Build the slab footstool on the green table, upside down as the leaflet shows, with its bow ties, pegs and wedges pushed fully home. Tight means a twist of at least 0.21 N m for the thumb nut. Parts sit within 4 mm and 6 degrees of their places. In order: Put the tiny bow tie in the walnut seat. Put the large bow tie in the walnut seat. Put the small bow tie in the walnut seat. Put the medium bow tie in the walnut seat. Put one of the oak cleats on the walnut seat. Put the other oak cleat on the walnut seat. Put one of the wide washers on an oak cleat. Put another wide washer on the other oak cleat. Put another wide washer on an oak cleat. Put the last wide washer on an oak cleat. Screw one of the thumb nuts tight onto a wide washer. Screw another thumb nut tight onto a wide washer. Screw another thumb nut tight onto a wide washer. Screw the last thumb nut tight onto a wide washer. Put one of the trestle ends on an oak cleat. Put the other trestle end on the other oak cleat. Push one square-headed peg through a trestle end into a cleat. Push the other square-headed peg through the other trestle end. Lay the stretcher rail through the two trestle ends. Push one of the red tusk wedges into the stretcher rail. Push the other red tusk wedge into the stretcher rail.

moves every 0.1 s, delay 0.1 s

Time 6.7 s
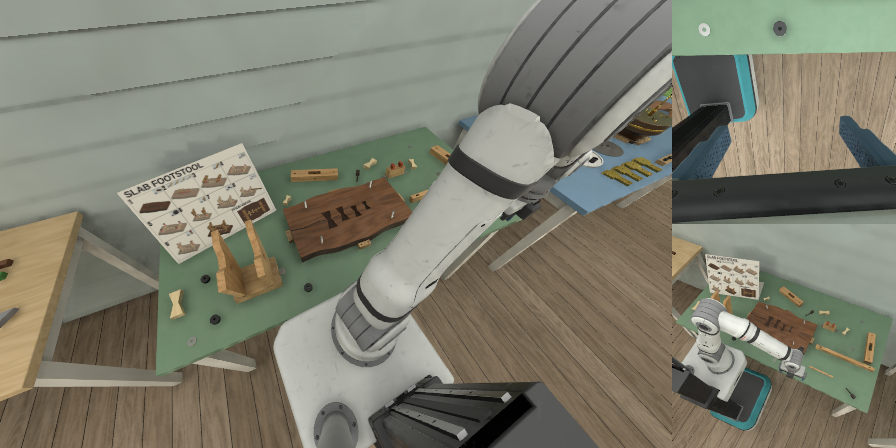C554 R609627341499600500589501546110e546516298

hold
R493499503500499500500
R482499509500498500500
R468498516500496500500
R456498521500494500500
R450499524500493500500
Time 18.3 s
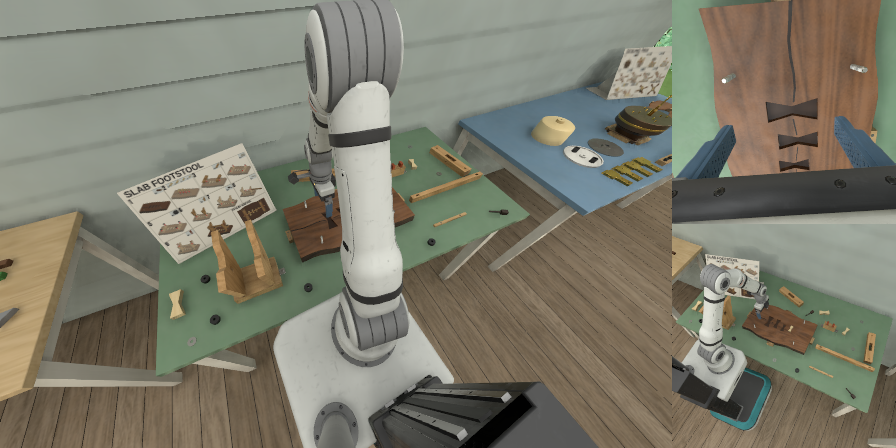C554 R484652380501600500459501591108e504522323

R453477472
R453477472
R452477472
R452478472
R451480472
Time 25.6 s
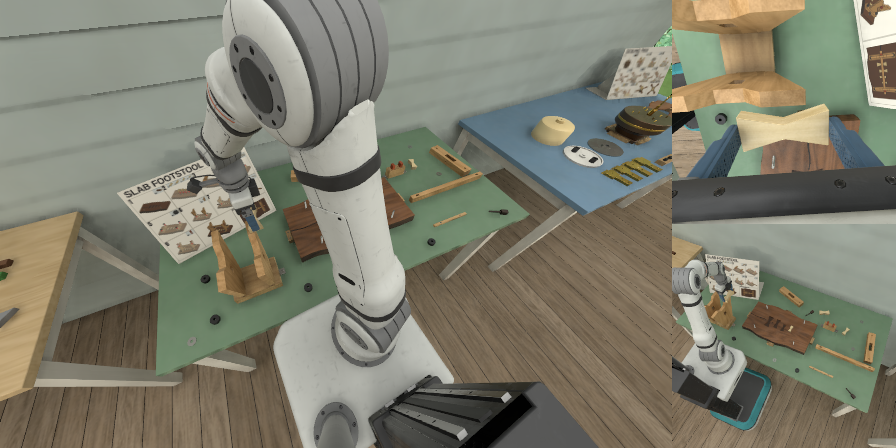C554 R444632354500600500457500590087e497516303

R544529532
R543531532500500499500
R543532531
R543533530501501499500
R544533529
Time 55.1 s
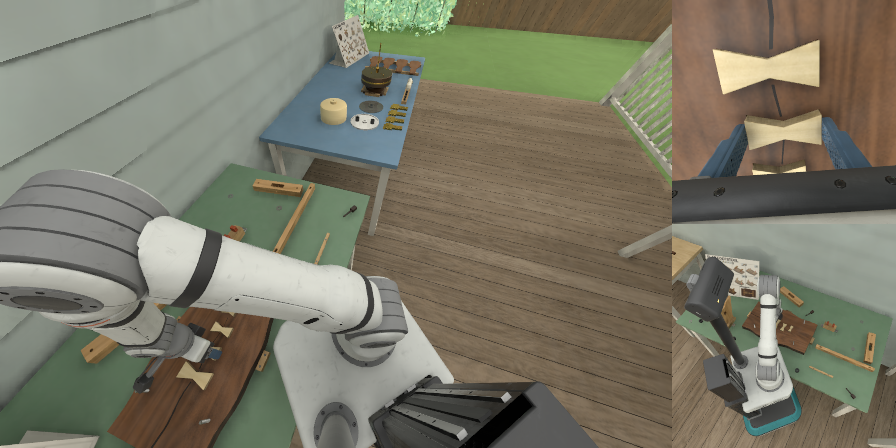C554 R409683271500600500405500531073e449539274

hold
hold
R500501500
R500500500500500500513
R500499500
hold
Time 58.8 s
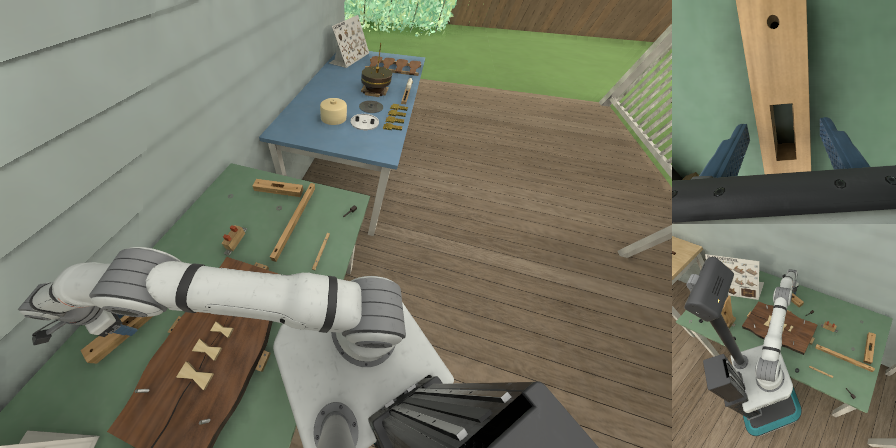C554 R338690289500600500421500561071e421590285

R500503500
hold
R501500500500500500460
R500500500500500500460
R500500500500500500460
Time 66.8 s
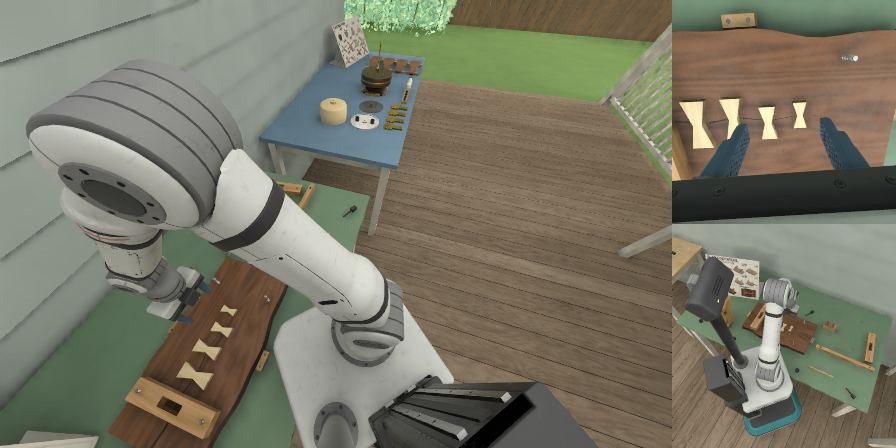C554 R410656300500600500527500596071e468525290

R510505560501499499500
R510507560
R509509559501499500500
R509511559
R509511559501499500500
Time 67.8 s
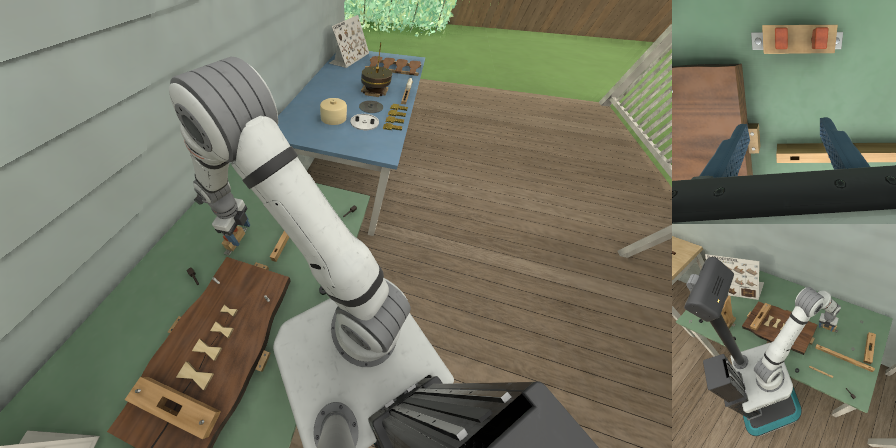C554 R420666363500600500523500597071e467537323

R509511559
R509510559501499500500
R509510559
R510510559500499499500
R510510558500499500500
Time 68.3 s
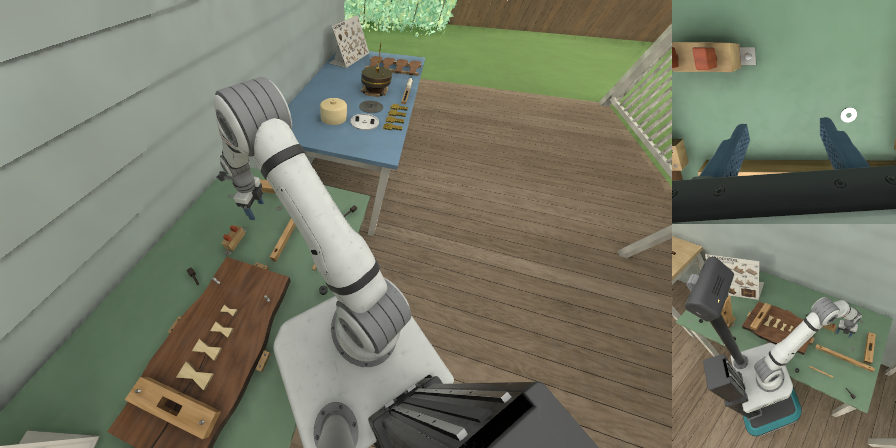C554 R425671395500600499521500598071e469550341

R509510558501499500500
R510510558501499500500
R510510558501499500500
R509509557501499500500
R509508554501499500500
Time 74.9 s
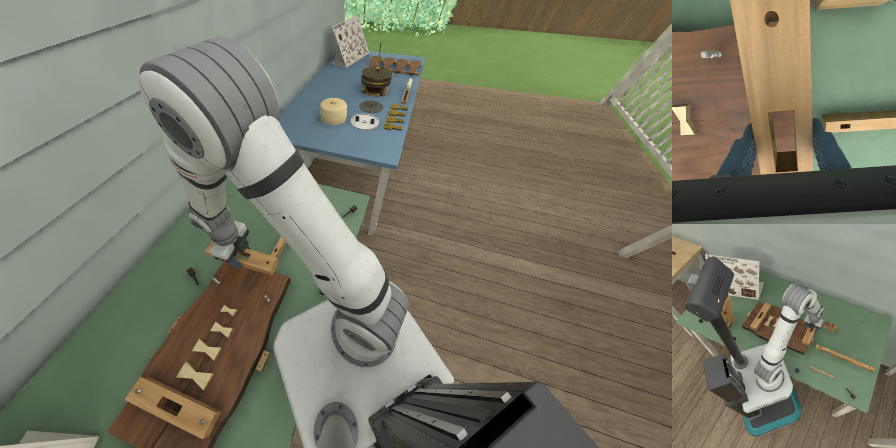C554 R425664328500600501529499596050e471527304

R497507456499501500500
R497506468
R498503483
hold
hold
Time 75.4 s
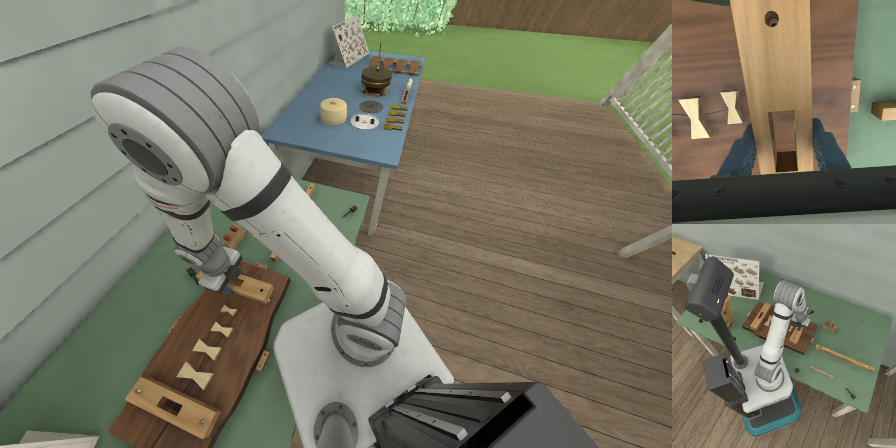C554 R425667314500600500530500595050e468527298

hold
hold
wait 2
R500500500
hold
hold
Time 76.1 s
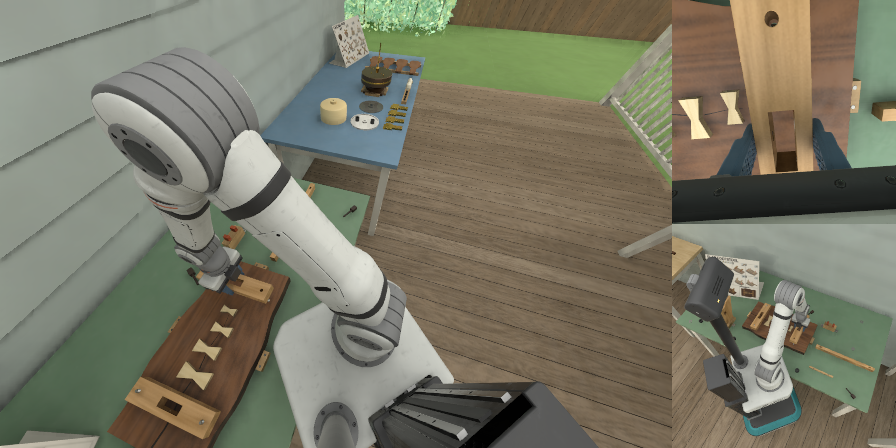C554 R424667314500600500530500595050e468527298

hold
R500503499500501501500
R499508499
R499510499
R499510499
R500510500
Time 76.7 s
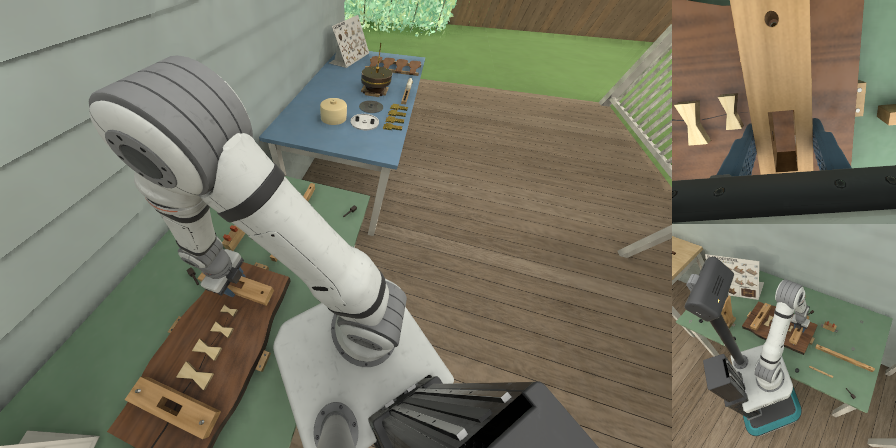C554 R424671313499600500531500595050e465529299

R500512500
R500516500
R500518500
R500519500
R500517500
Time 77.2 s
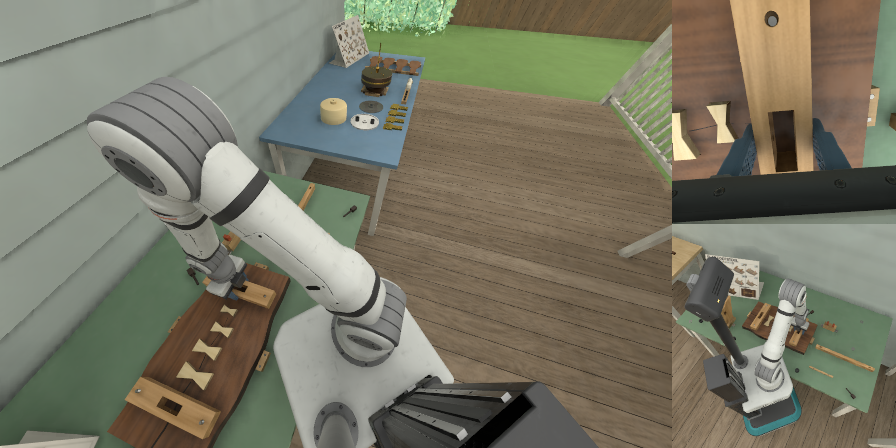C554 R424680313499600500531500595050e458535302

R500510500
R500503500
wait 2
R500500500
R500499500500500500518
hold
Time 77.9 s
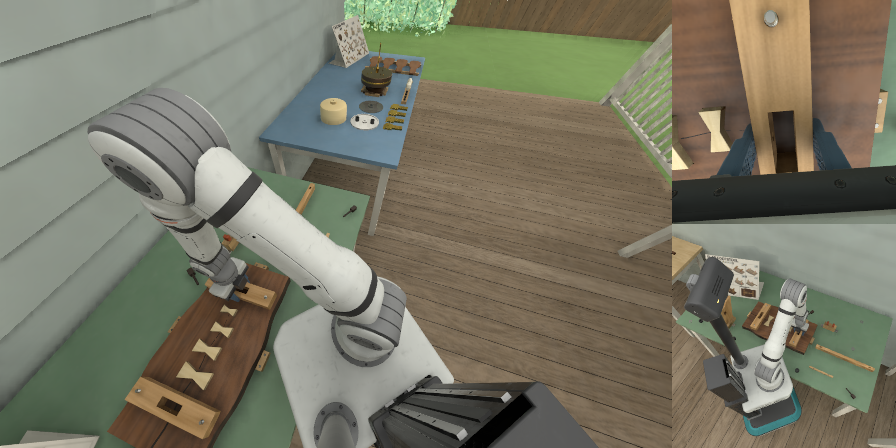C554 R424682313499600500531500595050e456536302

hold
hold
hold
hold
R500498500
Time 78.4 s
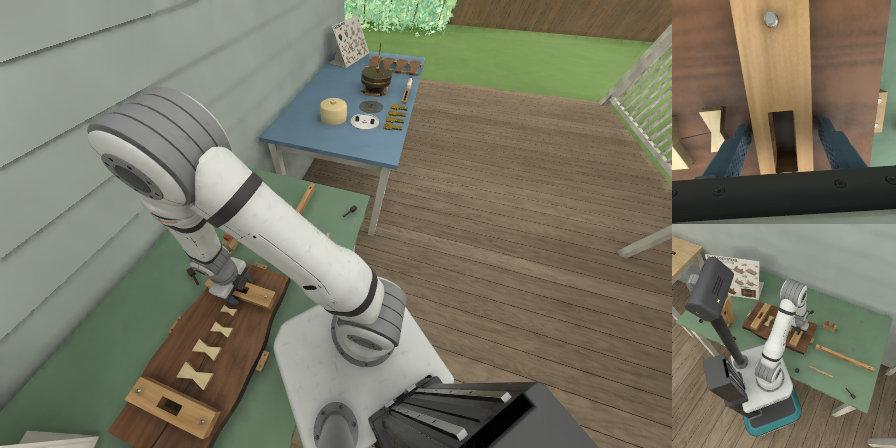C554 R424682313499600500531500595068e456536302

R500488500
R501476502
R504469514
R505469530
R506475545
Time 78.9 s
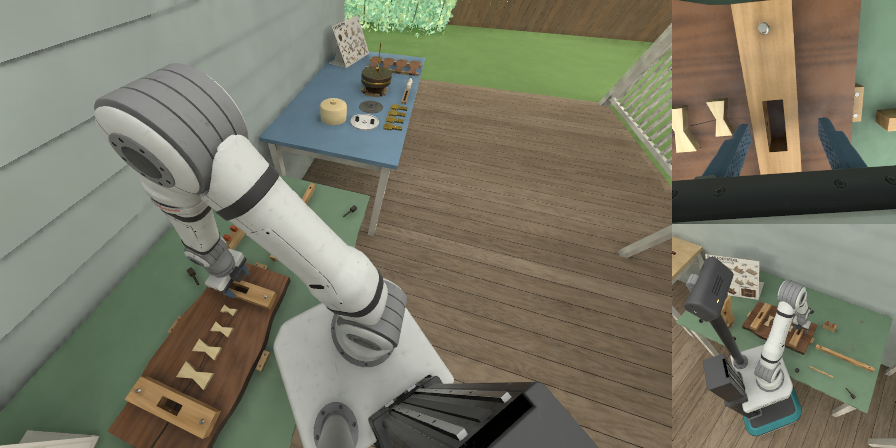C554 R425670320499600500531500595068e466529303

R508483553
R508492557
R508500559500500500477
R508507559
R509512559
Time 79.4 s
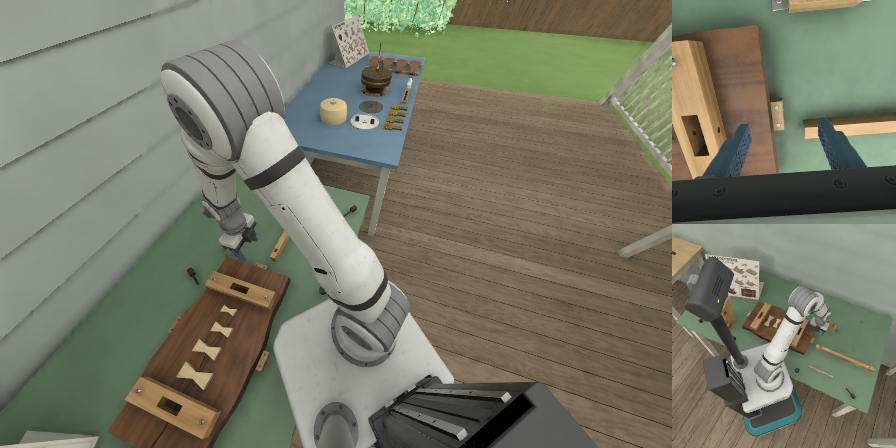C554 R429667350499600499531501595058e472531317

R509515558
R508517557
R507518556
R508519556
R508519557
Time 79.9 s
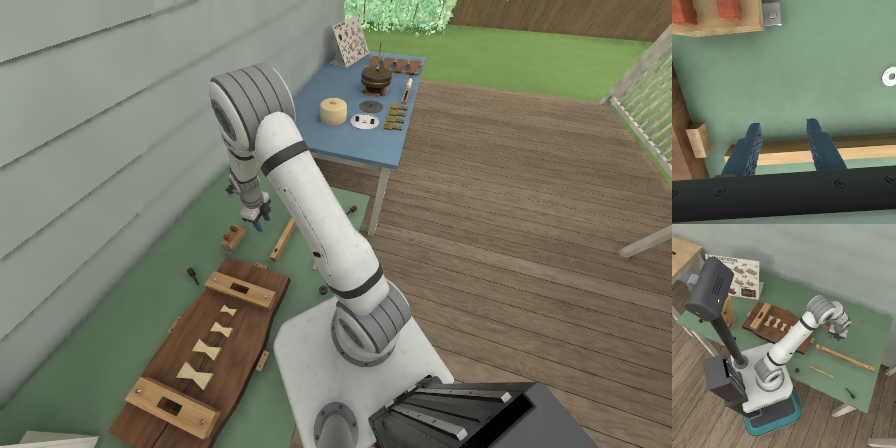C554 R433675380499600499531501595045e471543336

R508519557501501499500
R507518555
R507517552
R506514543
R505510531
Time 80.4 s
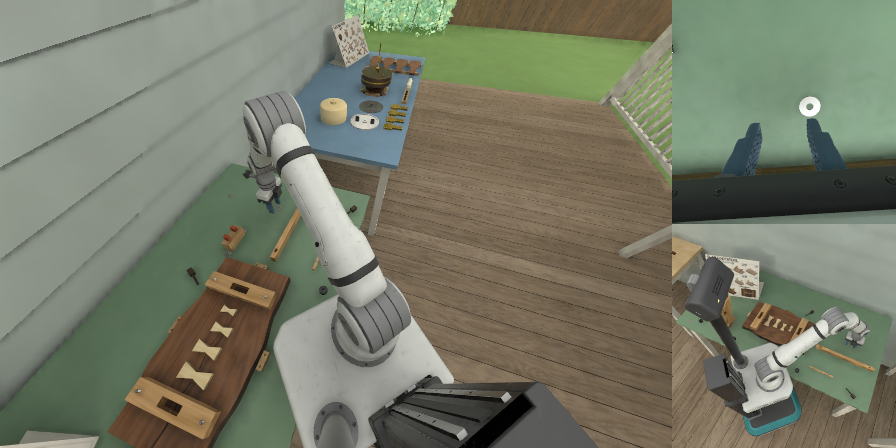C554 R437685408500600499532501595045e473560352

R502505516
hold
hold
hold
hold
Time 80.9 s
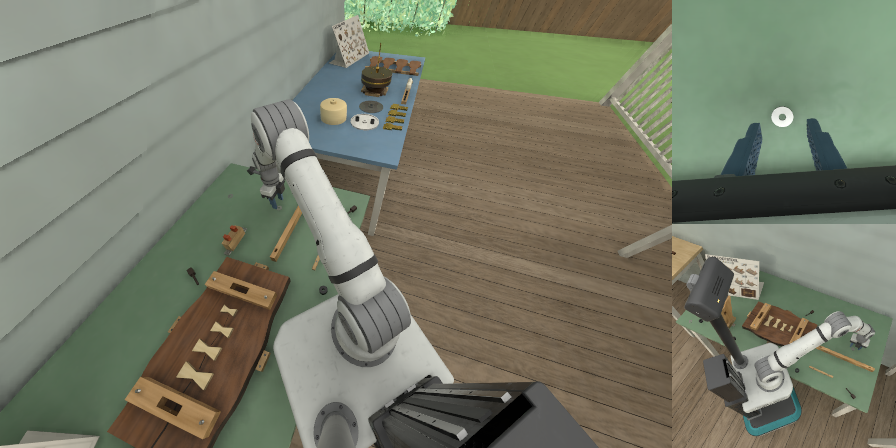C554 R437686412500600500531501595045e473562355

R499506500
R499511500501499500500
R499514499
R499514499
R499511499
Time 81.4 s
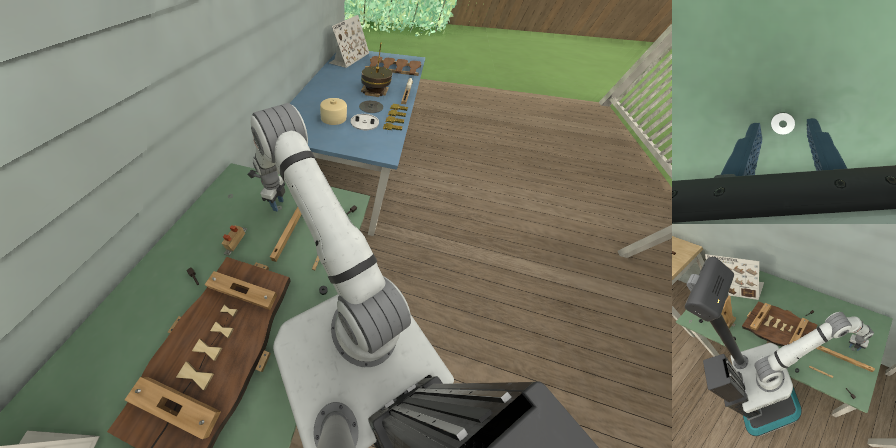C554 R437691412500600500531500595045e472566356

R500507500
R500504500
R500503500
R500502500
R500502500500500500460
R500502500500500500460
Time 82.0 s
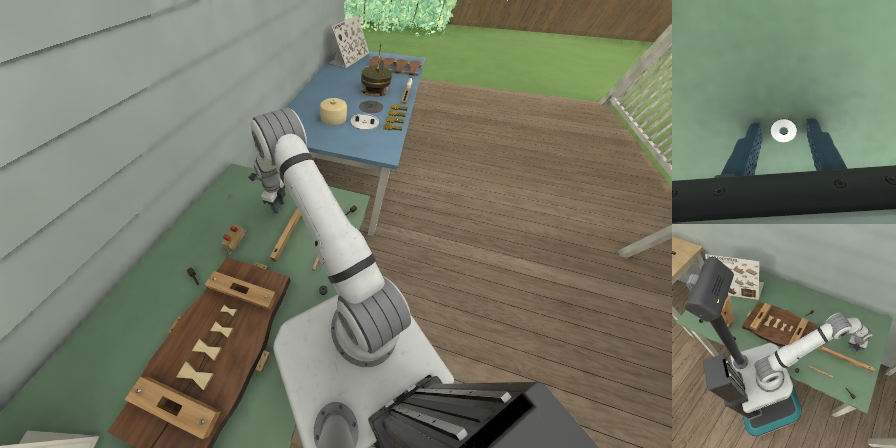C554 R437694412500600500531500595045e471567357

R500502500500500500460
R501502501501500500460
hold
hold
hold
hold
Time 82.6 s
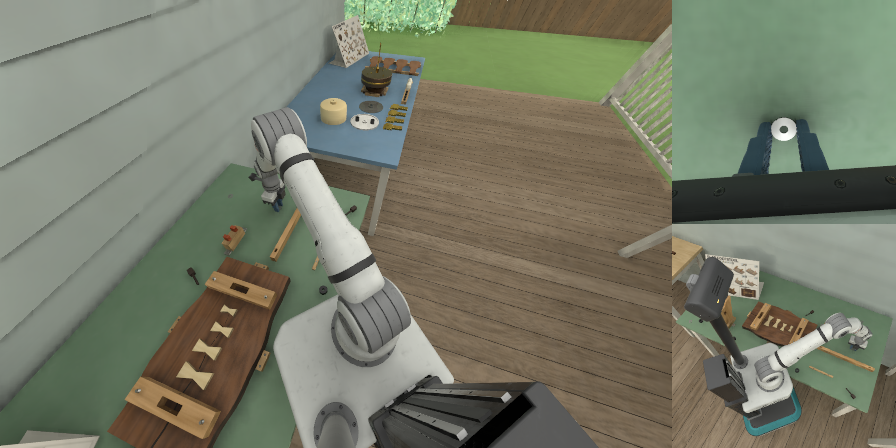C554 R437694412499600500531500595024e471567357

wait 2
R499491498
R497481492
R491476477
R485477462
R481478454
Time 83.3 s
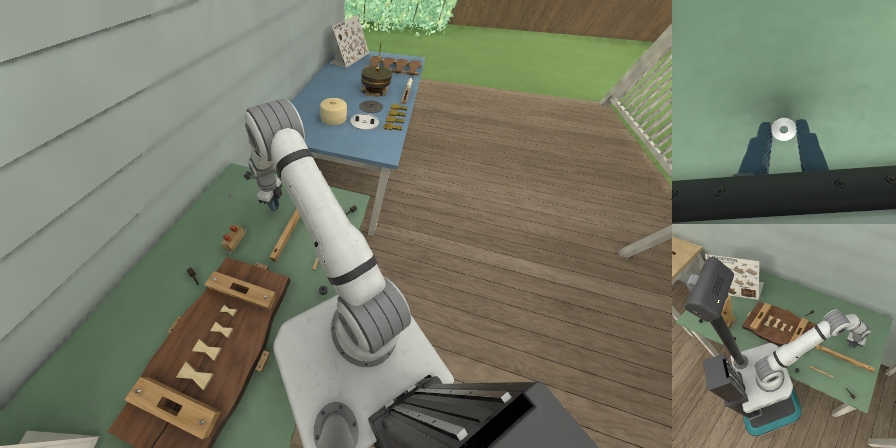C554 R433685403500600501531499595024e470558349

R480479451
R481479451
R481478451
R480478451499500500500
R480479451
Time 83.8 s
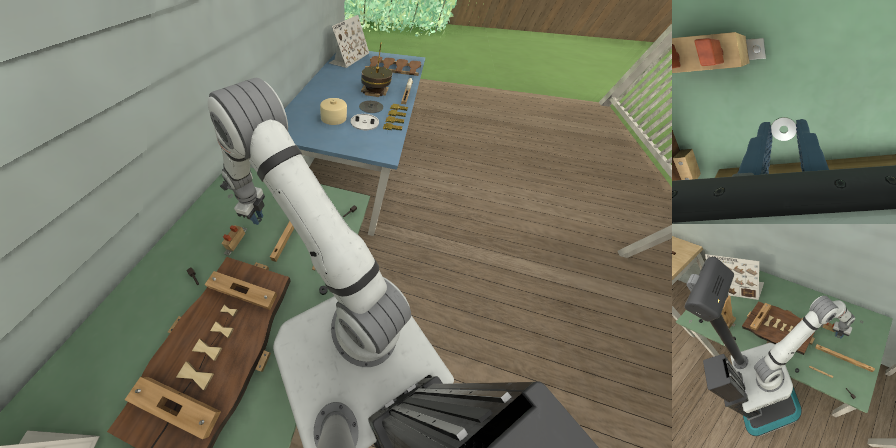C554 R423674376500600501531499595024e466544333

R480479451
R480479451
R480481450
R480484449
R480488449
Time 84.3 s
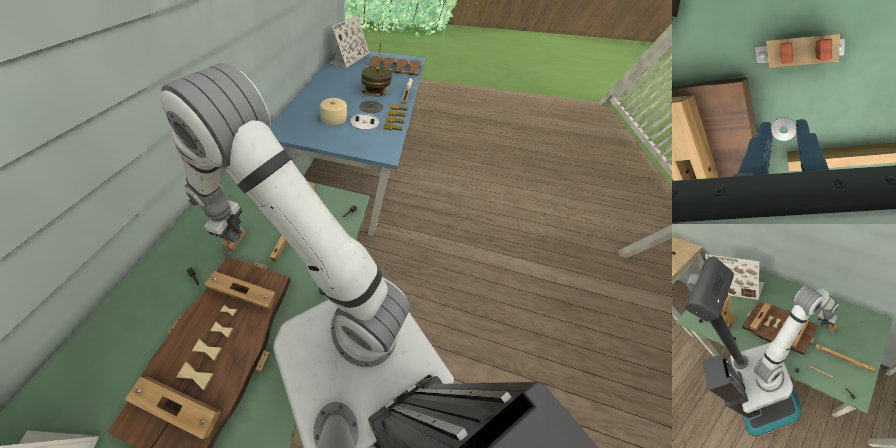C554 R412663350500600501531499595024e465535315

R479492448
R479497449
R481502452
R485505462
R489506472
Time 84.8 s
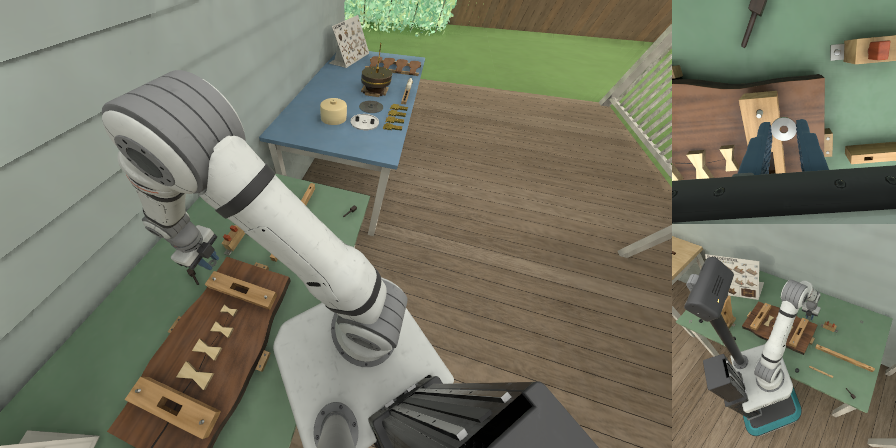C554 R402662325500600501531499595024e460533302

R494504485
hold
hold
hold
R500507500499500501500
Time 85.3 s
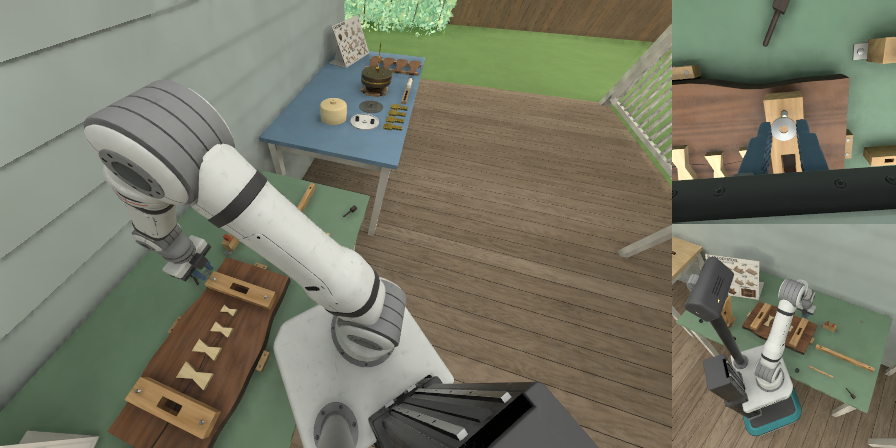C554 R401663321500600501531499595024e459534301

R501514500
R502518501
R502517500500500501500
R501513499
R501510500
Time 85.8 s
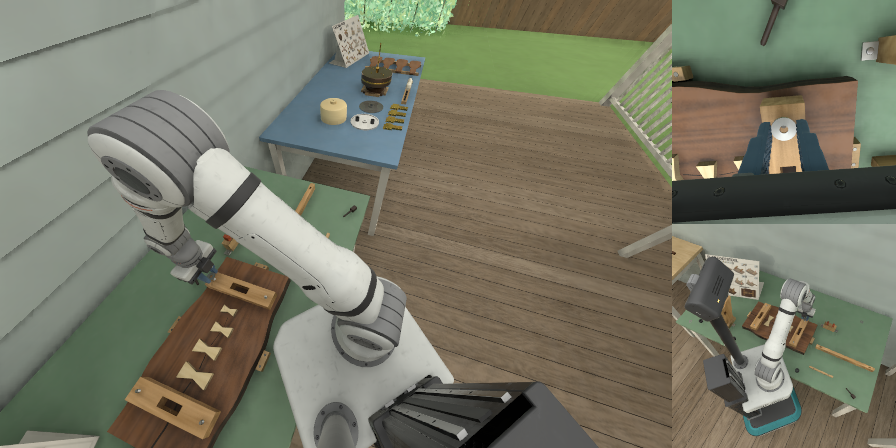C554 R401671321498600500531501595024e455537302

R500509500
R500508500
R500508500
R499508500
hold
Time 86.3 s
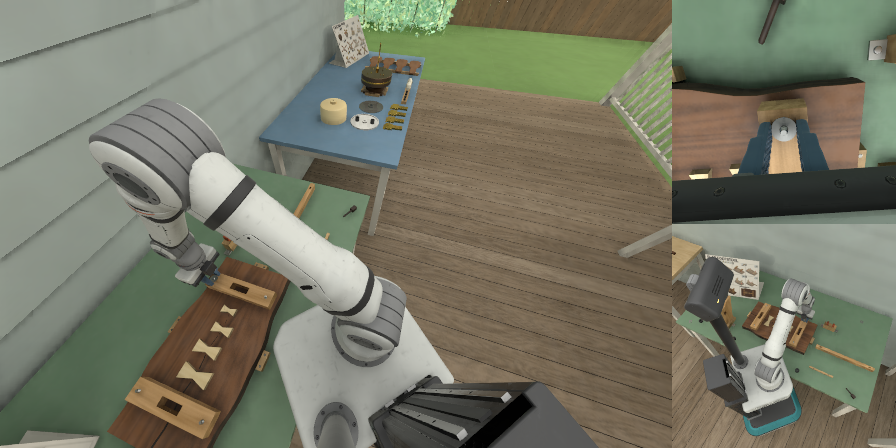C554 R402675321499600500531501595024e453539303

hold
R499500500500500500513
hold
R500500500
hold
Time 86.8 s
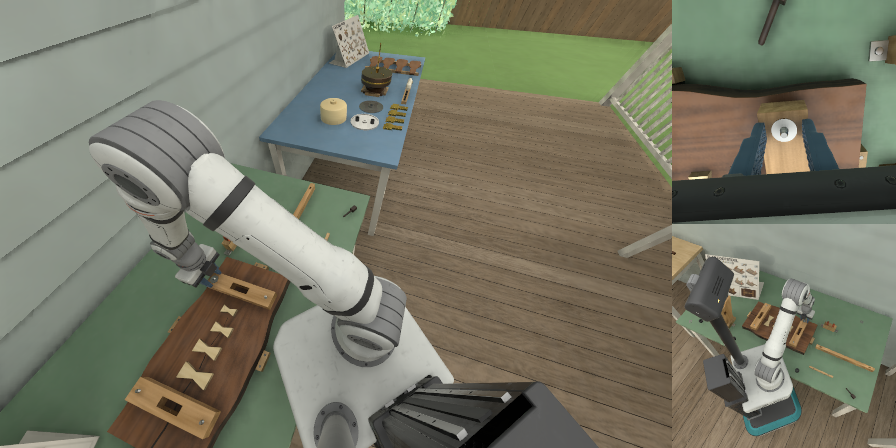C554 R401675321499600500531501595037e452540303

R500497500
R500486500
R501473500
R501466500
R501468500
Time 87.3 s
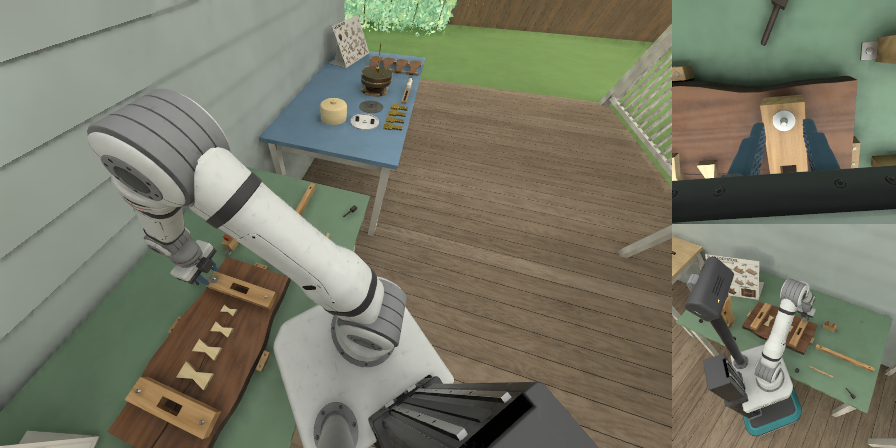C554 R401666321498600500531501595037e458534301

R500481500
R500493500
hold
hold
B500500501
B502500507
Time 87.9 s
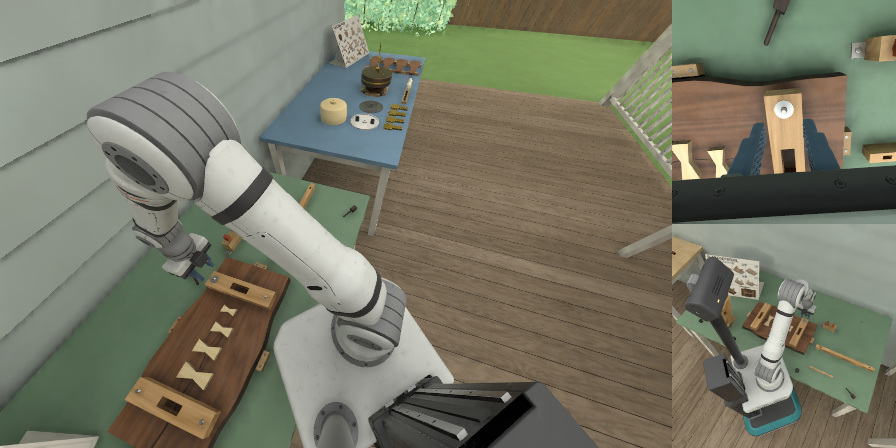C554 R402661321499600500531501595037e461532300

B506500518
B510500535
R499500499 B514501552
R500500498500499500500 B519502568
B523503581
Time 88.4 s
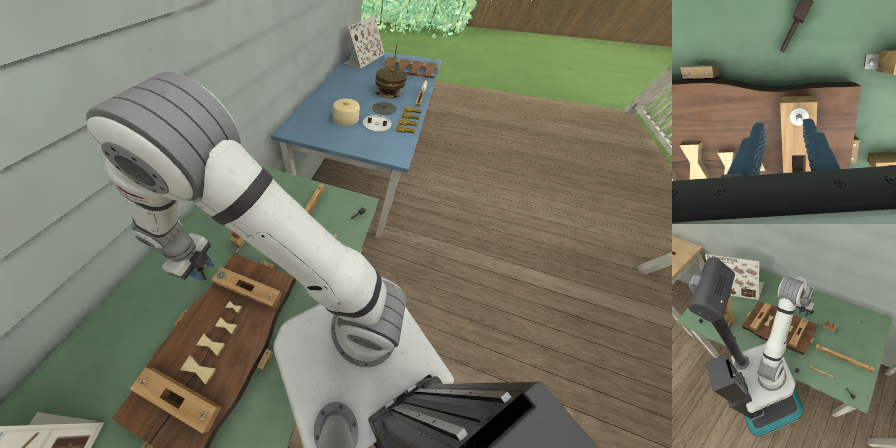C554 R401661321498600500530501595037e461532300

R499501500 B525504592
B527505599
B529507601
R498501500 B529508599
B525506593
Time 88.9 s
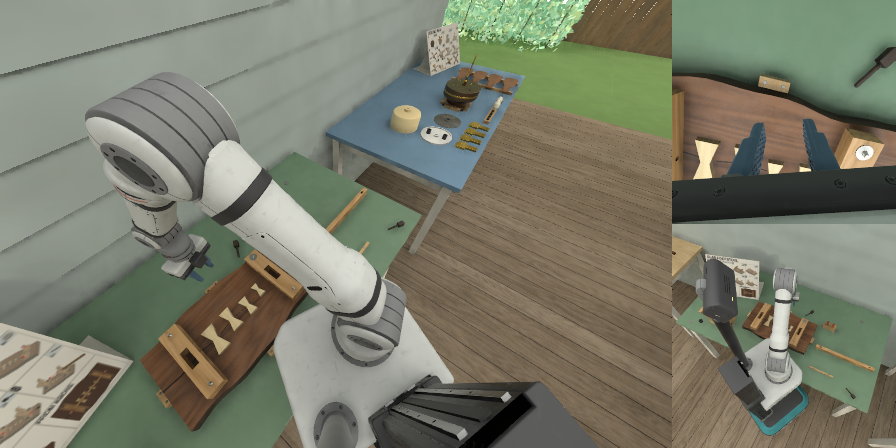C554 R402662320499600499530501595037e462532299

B523509584
B522514562
R496504503 B517511548
B512511536
B509514517
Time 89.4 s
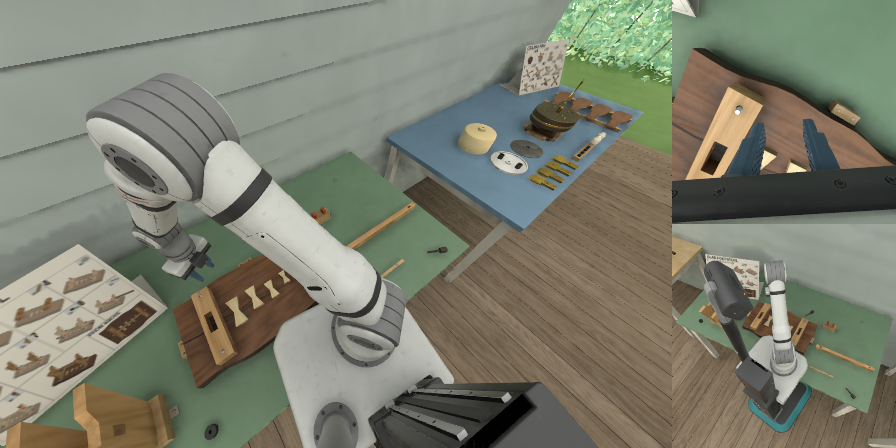C554 R401660321498600500530501595037e459532301

R497503502 B503515505
R501500502
hold
hold
R499501500
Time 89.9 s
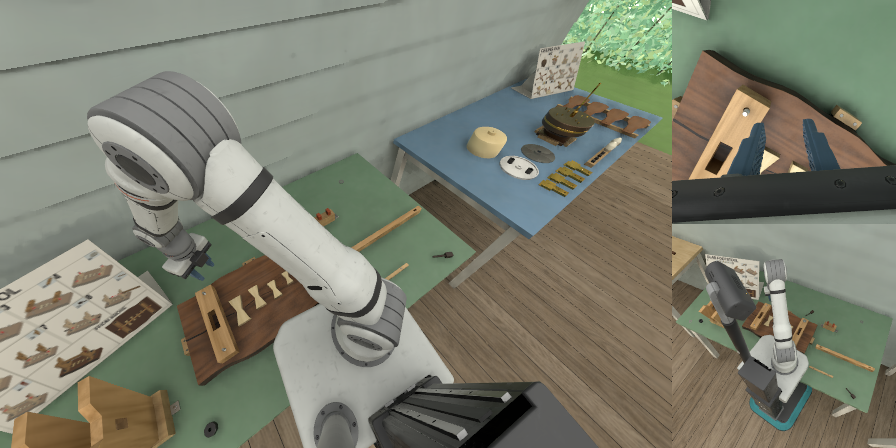C554 R402661321499600500530501595037e461532301

hold
hold
hold
hold
R501500501500500500508 B500500500
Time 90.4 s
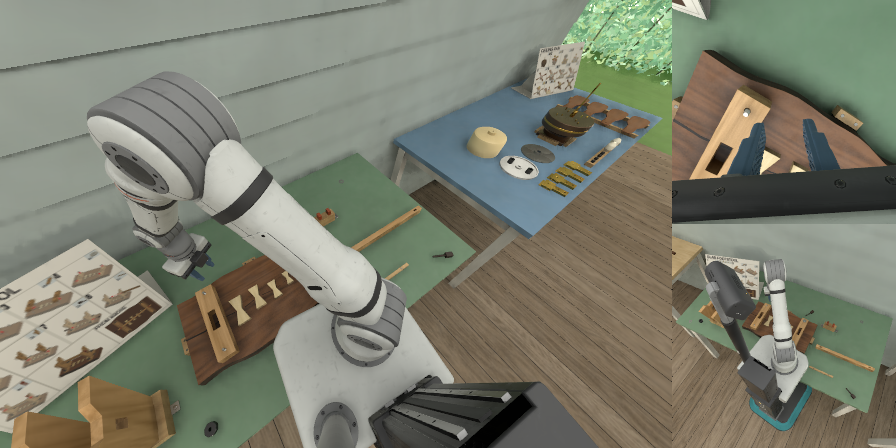C554 R402661321499600500530501595037e461532300

R507499509
R515499520
R526497531500501500500
R532497539
R535499544500501500500
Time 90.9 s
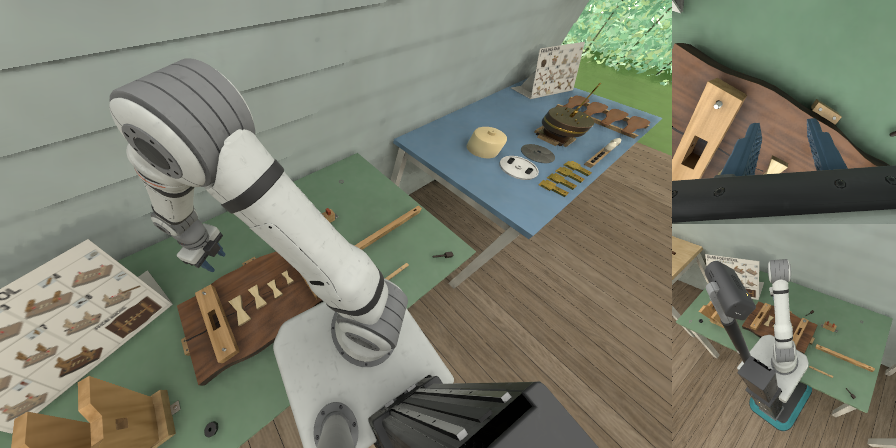C554 R411660333498600499531501595045e466530306

R535500546500502499500
R536502545
R536504545501501499500
R537505546501501500500
R536505546501502500500
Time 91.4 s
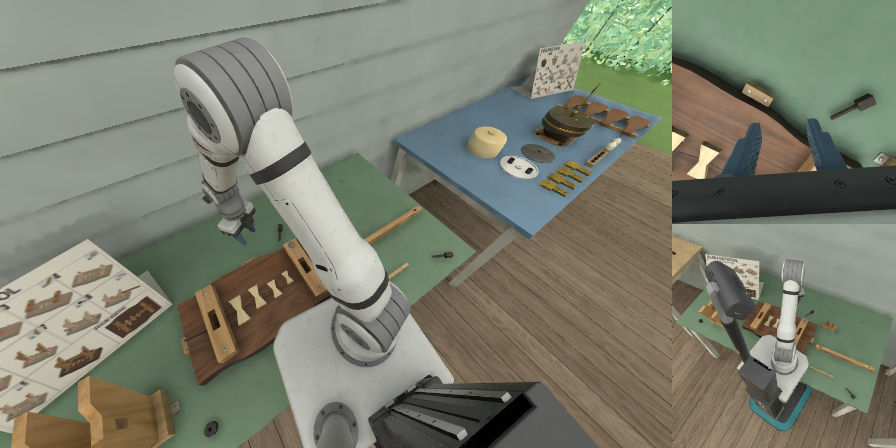C554 R431661357499600499533501594045e475530319

R536507546
R535509545
R536511545500501499500
R536511545501502499500
R535512545
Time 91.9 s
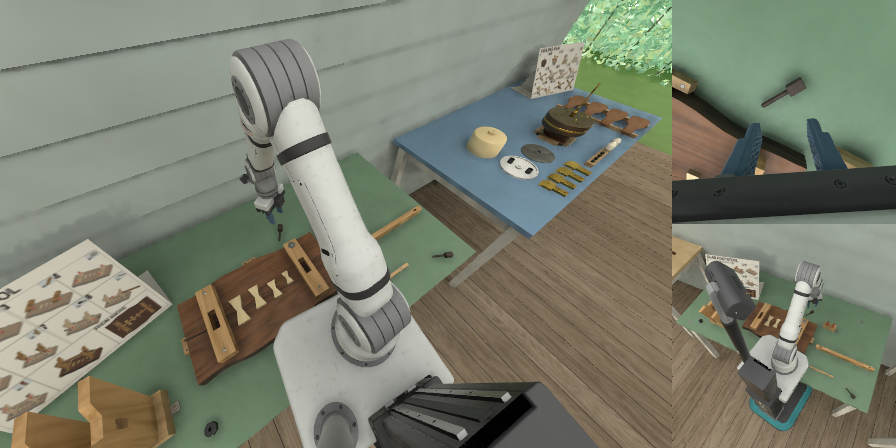C554 R450666382499600499536501593045e483534333

R535512545501501500500
R535513545500502499500
R535513545
R535512544
R536512544501501500500
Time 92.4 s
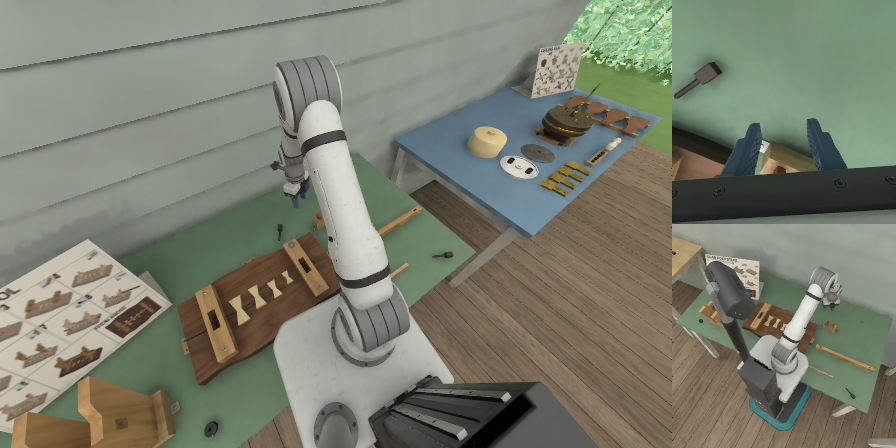C554 R468673406499600499537501593045e492544349

R536512545501502500500
R535512545
R535512545501501499500
R535511545501501499500
R535511544
